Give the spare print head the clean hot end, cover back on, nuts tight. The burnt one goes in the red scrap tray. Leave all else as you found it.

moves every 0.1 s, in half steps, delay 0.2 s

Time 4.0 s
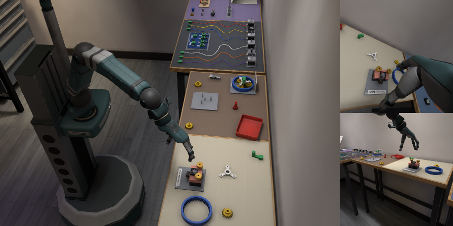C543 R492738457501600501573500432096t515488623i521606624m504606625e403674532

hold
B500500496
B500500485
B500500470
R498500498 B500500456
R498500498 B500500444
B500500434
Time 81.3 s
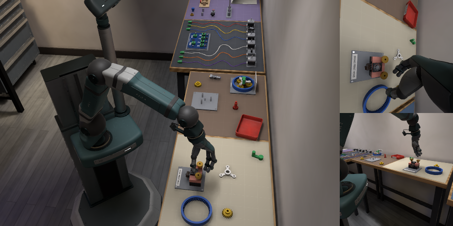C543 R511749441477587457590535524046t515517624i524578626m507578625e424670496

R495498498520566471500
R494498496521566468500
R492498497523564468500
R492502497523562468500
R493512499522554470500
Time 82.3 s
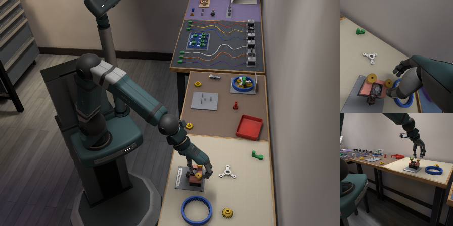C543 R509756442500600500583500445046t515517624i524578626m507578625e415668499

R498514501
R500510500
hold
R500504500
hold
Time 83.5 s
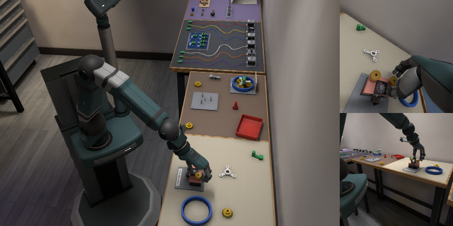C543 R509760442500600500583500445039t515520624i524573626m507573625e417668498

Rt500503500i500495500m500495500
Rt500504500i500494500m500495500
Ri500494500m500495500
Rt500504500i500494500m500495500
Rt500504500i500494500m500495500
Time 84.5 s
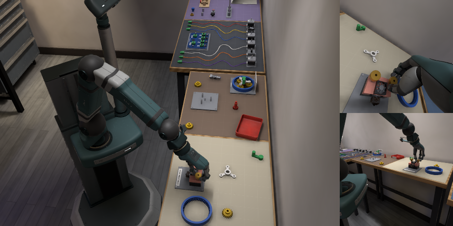C543 R509760442500600500583500445021t515528624i524563626m507564626e417668498

R498488501t501508498
R500476500
R510468498500498500500
R523468496
R537480494500496500500
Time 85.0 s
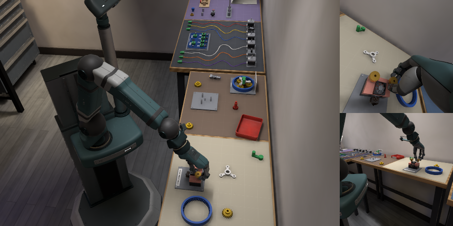C543 R509756442500600500584500445018t515528624i524561626m506562625e416668499

R547492492500496500500
R555500490500496500500
R558506493500496500500
R550522495499496498500
R538538496499496498500
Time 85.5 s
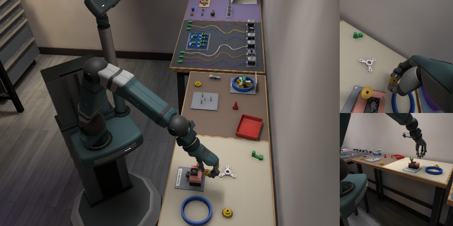C543 R522753440500600500586501448018t515528624i524561626m506562625e425671494

R521550497
R508556498
R502552499
R500542500
R498526501
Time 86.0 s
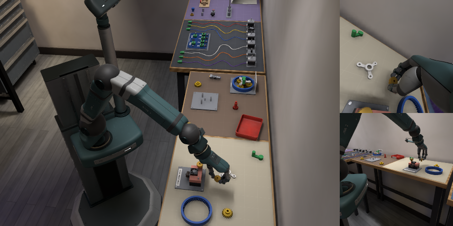C543 R528765439500600500586500450018t515528624i524561626m506562625e432675490

R498520501
R500516500t500508497
R499514498
hold
R500502500
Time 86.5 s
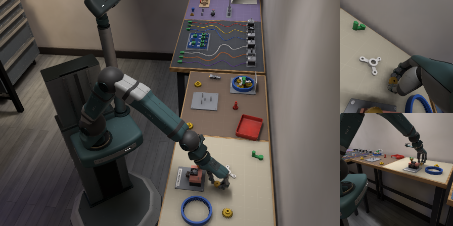C543 R528771439500600500586500450018t515528624i524561626m506562625e434676489

R500500500
hold
Rt500506499i499497499m500497499
Rt500502500i500499500m500499500
Rt500499500i500501500m500501500
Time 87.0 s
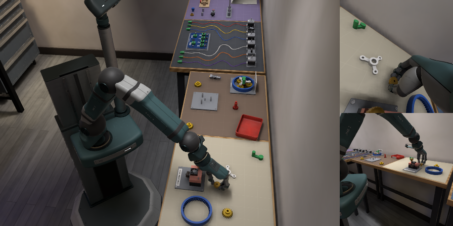C543 R528772439500600500586500450018t515528623i524561625m506562625e434676489

Rt500497500i500504500m500504500
Rt500495500i500507500m500507500
Rt501489500i500514500m500513500
Rt501493501i500511500m500510500
Rt500497501
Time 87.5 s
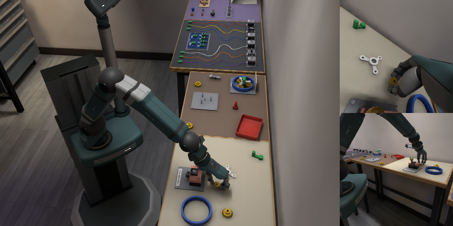C543 R528772439500600500586500450028t514524624i524566626m506567626e434676489

hold
Rt500501500
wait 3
R500498500
R500486500
R500472500
R498454501
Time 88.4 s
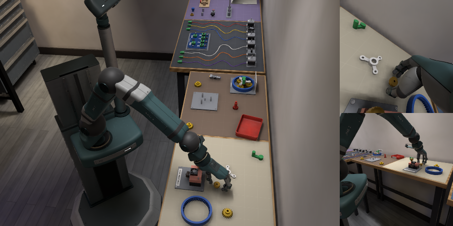C543 R528772439500600500586500450041t515519624i524575626m506575626e434676489

R495440504
R486436513
R477442522500498500500
R467456533
R458470543501496502500
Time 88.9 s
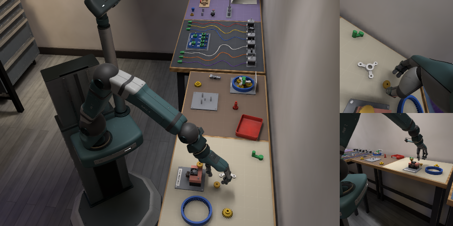C543 R526758441500600500587500450041t515519624i524575626m506575626e427672494

R454478548501496502500
R454484548500496500500
R461494540500496500500
R471506529
R485522516
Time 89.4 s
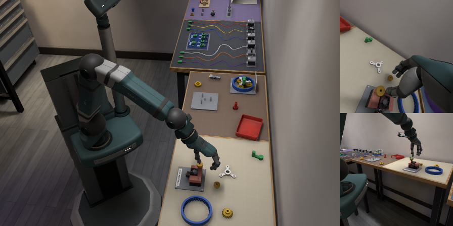C543 R515751452501600500588499453041t515519624i524575626m506575626e414667502

R495532509
R500532504
R499526503
R498516501
R500508500
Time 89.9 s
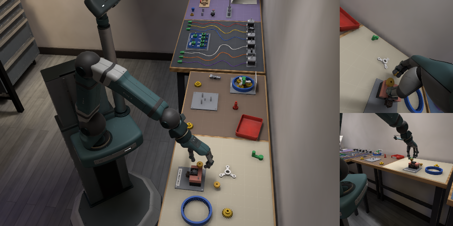C543 R512758455500600500589500454041t515519624i524575626m506575626e414667502

R500506500
R500504500
hold
hold
hold
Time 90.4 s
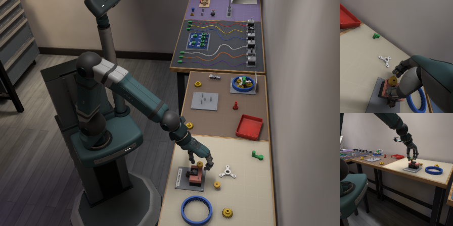C543 R512759455500600500589500454041t515519624i524575626m506575626e414667502

Rt500505500i500494500m501495500
hold
Rt500505500i500494500m500495500
Rt500505500i500494500m500494500
Rt500504500i500494500m500494500
Rt500504500i500494500m500494500
Rt500505500i500494500m500494500
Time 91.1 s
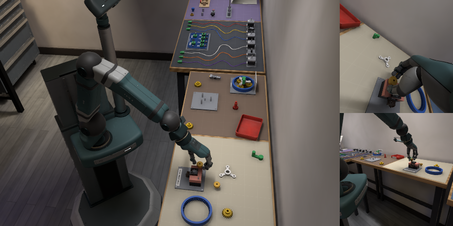C543 R512759455500600500589500454025t515526625i524566626m507567626e414667502

Rt500505500i500494500m500494500
Rt500501500i500498500m500499500
Rt500504498i499497498m500498498
Rt501509498i499495498m500496498
Rt501510497m500495498
R500494500i499494498
R500484500
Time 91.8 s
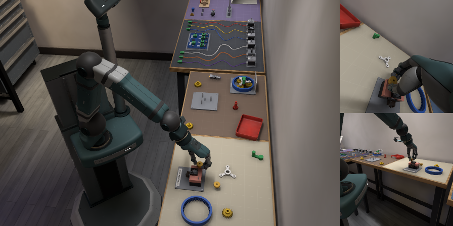C543 R512759455500600500589500454018t515529624i525562626m507562625e414667502

R500472504500498500500
R500462515500496500500
R503470530500494500500t500505499
R507484543500490500500t500502500m499498499
R507496554500488500500t499497502i500500502m500498501
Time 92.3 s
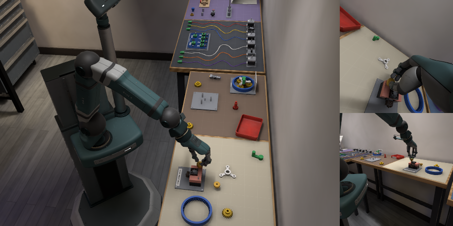C543 R512753458500600500590500456005t516537622i523557624m507558624e411666504

R507500563500486500500t499498502m500498501
R508512560500486500500t499500501i500499501m500498501
R508528551500488500500t500503501i500495500m500496501
R506534537t500504500i500495500m500496500
R503520521t500504500i500495500m500495500
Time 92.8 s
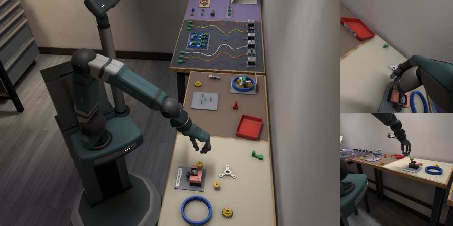C543 R514754471500600499594500466005t515536624i523556625m506556625e410666506

R501506506500500500500t500505500
hold
R500500500500500500500t499500500i500498500 B500500500
R500492500t500496500i500502500m500503500
R500478500t500487500i502513501m500513501
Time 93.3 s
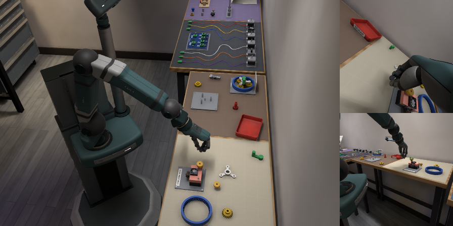C543 R514758475500600500595500468000t515541625i524552626m506551626e411666506

R499464498506508499500t500479500i501521501m500523500
R498454496516520501500t500480500i501523499m500523500
R498458492526536504500i499516498
R498474490535552504500
R499488487539562504500
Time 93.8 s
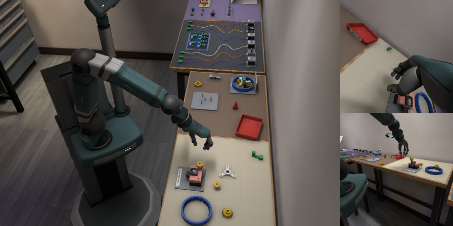C543 R514749475500599510589505455041t515519625i525574626m506576626e408666507

R500494487539564504500
R500494485537566505500
R499494483536568506500
R501494482534570507500
R501496482532570507500
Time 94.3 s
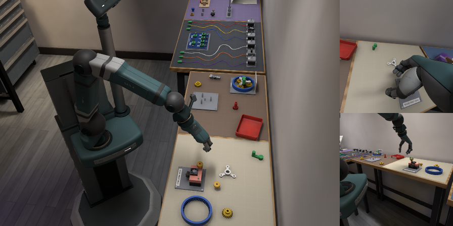C543 R514746472512590542549531418046t515517625i524577625m506578626e412666505

R502496479530570508500
R501494478527572507500
R501496478526572508500
R501498478525572511500
R503498477523574512500
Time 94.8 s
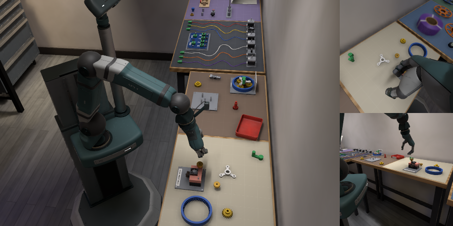C543 R516745468535580549495554416046t515516625i524577625m506578626e417667502

R502498475521574512500
R499498474517574512500
R499500474515574513500
R500506476513568514500
R501514478510560513500
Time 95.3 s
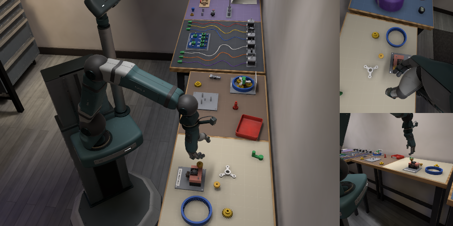C543 R517744461556576532441564450046t515516625i524577625m506578626e424670498

R500522485507542510500
R499524494502522505500
R499518498
R500512500
R500508500
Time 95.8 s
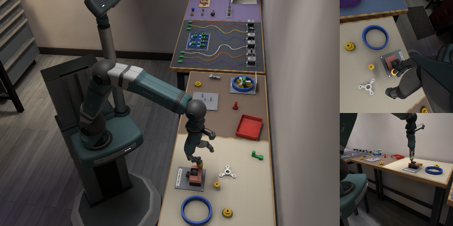C543 R517749457558580514422560481046t515516625i524577625m506578626e429672496

hold
R500502500
hold
hold
hold
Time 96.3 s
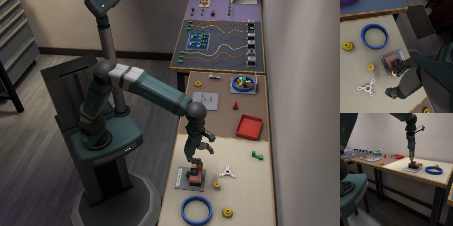C543 R517750457558580514422560481046t515516625i524577625m506578626e429672495

R497504499
R497510499
R500514500
R501514502
R501514502
R503516501500492500500m500501500
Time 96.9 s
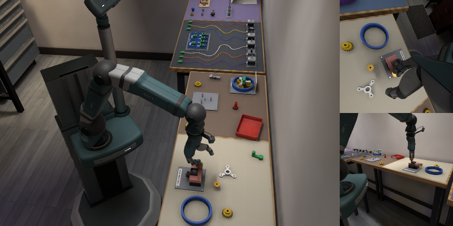C543 R517752457558580514422560481045t515516625i524577625m506577625e429672495

R502516505500452500500i500503501
R501514511500406500500m500504501
R497512512500382500500i500506502m500506502
R494512511500378500500i500507501
R492514510500378500500i500508501m501507502
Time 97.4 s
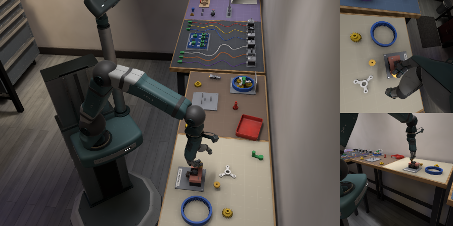C543 R515753459542580543445560442042t515516625i524573625m506573624e430673494

R487514510501376502500i500508501m501508502
R486514508501376502500i499508501m501508501
R485516507501378502500m500508501
R485516500501378502500i499508501m500509501
R486516498502376504500
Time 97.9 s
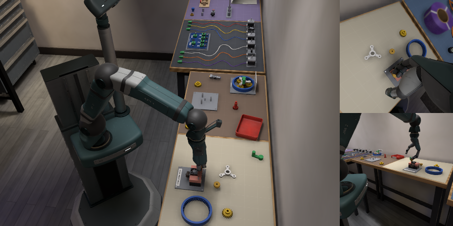C543 R511753460487580558519559422044t515516625i524575625m506575625e432674492

R485516496501376506500i499508501
R486516493502378505500i500508501m501508501
R491516489502378505500m501508501
R492518488502378505500
R494518487502376504500i500508502
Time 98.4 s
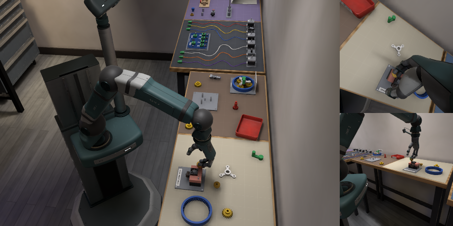C543 R507753456442581506580559491046t515516625i523577625m506577625e436677491

R496518486502376504500
R500518487501378506500
R502520486501378506500
R505520487501378506500
R508520488502376504500i501509500m500505502
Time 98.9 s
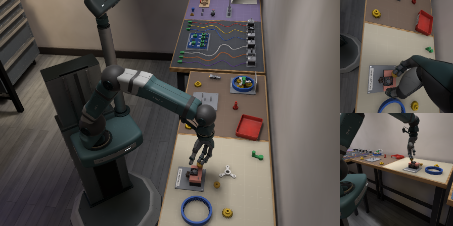C543 R509752452464580452551560562046t515516625i523577626m507579625e437676493

R508520490502376504500i502509500
R511520491501386502500
R507520492501428502500
R505520491501472502500m501506501
hold
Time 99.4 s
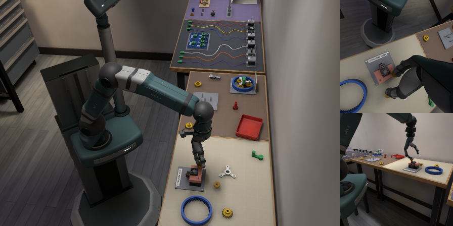C543 R513752451522580444471560574046t515516625i523577625m506577626e434675495

R502520490500498500500
Ri502509501
hold
R503518492499492498500
R506518495499452498500i503509501
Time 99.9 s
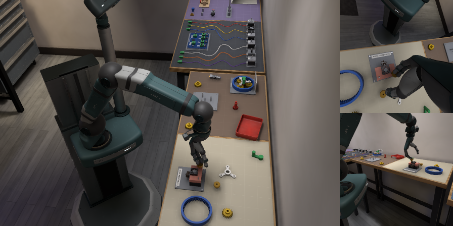C543 R514752452525580446466560573046t515516625i523577625m506577626e434675495

R507516497499418498500
R507514497499436498500
R505512496500474500500m501507500
R504510494
R502506495
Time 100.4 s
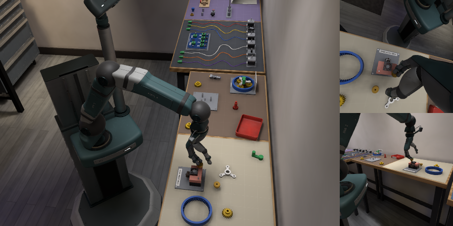C543 R515752453545580461439559553047t515516625i524578626m507579626e432674495

R500504496i502507500m500504500
R500502496
R499498498m500501501
R499492498499500498500i501504500m500499501
R498486501499504498500i500502500m500496500
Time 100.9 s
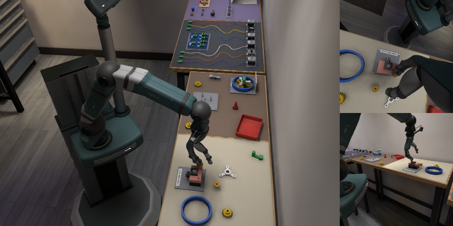C543 R516751452545580461439560553051t515516625i525582626m507583626e432674495

R499484503498512496500i499497500m499495499
R500490504497528493500i499494500
R500498504498544490500i499494500
R501502506498558486500
R502502508499568483500
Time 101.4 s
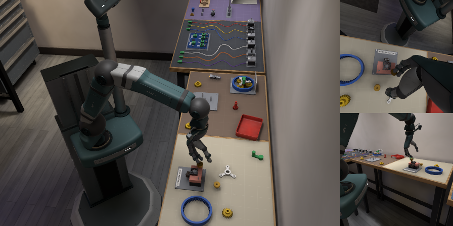C543 R515749453538577449458564564047t515516625i524578626m506578625e430673497

R500500509502572481500
R502500508504572480500
R502500505506572480500
R502500505508572479500
R502500504510572478500
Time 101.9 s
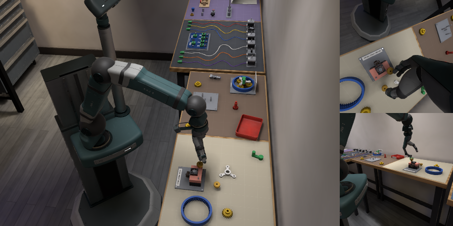C543 R515749454515574434511565575046t515516625i524577626m506578625e427671499

R502498504512570477500
R501498502513570476500
R499498503516570477500
R500498500518570476500
R499498498517568475500
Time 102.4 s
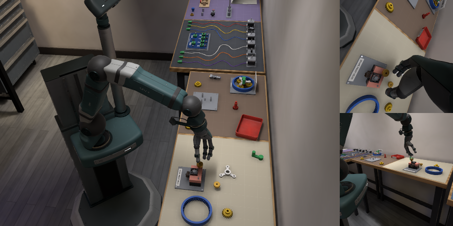C543 R514749454488581442568549555046t515516625i524577626m506578625e424670500

R497498499519568474500
R496498500521566473500
R497496497522566472500
R494498496524566471500
R492498497526564470500
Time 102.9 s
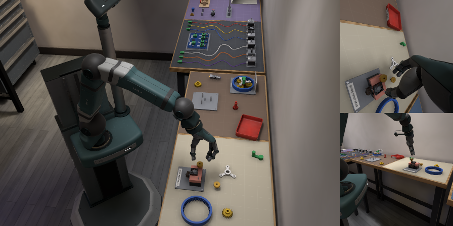C543 R513749455481593469597522508046t515516625i524577626m506578625e418668501

R492500497526562470500
R492510497524556471500
R492522497520546477500
R495534498513528485500
R497540499506512493500
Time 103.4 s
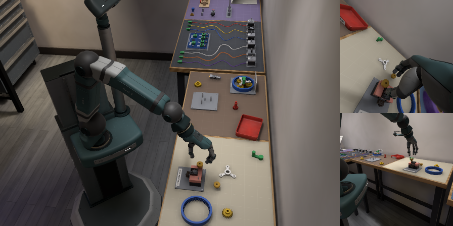C543 R512751455497600497591502459046t515516625i524577626m506578625e412666503

R500536500
R500524500
R500516500
R500510500
R500506500
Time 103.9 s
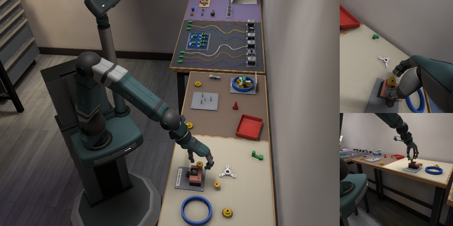C543 R512759455500600500589500454046t515516625i524577626m506578625e414667502

hold
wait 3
Rt500504500i500494500m500495500
hold
Rt500504500i500494500m500495500
Rt500504500i500493500m500495500
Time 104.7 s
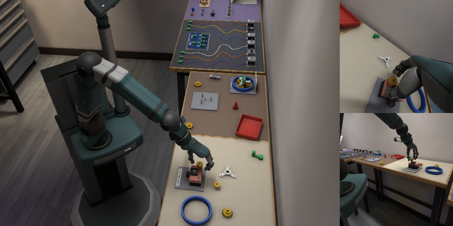C543 R512759455500600500589500454042t515518625i524574626m506575625e414667502

Rt500505500i500493500m500495500
Rt500505500i500493500m500495500
Rt500505500i500493500m500495500
Rt500505500i500493500m500495500
Rt500505500i499498499m500495500
